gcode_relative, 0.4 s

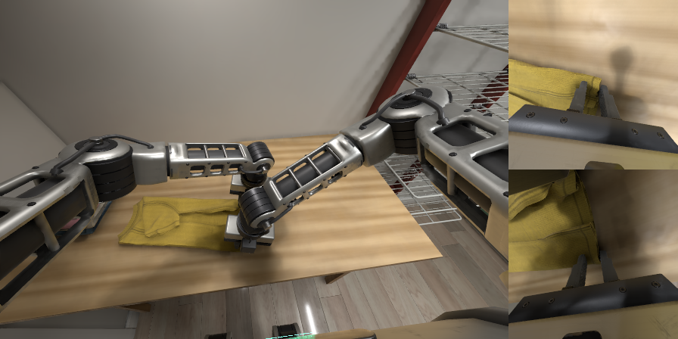R 294 3 836, 3 18 -98, -14 -97 -18, 25. L 424 -12 836, 3 18 -98, -14 -97 -18, 24. Base. Head -6 49. Camera 117 -9 1346, 66 -7 -75, -10 -99 0

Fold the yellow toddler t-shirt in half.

T1 G91 G1 X0.6 Y-1.0 Z0.0 A0.1 B-0.1 C0.1 S19.9
T2 G91 G1 X0.2 Y0.1 Z0.2 A0.0 B0.0 C-0.2 S19.7
